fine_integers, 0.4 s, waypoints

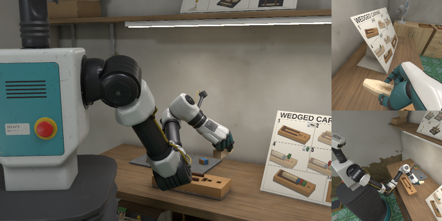R 459 -507 944, 42 -30 -86, -62 -79 -3, 16, tips 15 25 124, 15 67 125, 6 45 63, -10 42 56, -22 41 51. Base. Camera -887 -271 1374, 98 -2 -21, -2 -100 -2
45908,-50690,94431,27321,-9576,7708,1578,1507,2500,12382,1522,6696,12484,650,4460,6279,-1031,4213,5611,-2181,4124,5099,0,0,0

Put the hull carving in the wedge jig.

45600,-46592,94128,30006,-2449,8710,84,1578,3559,12120,1727,5550,12201,652,4465,6275,-1001,4158,5640,-2106,4036,5154,-19,-8,-2
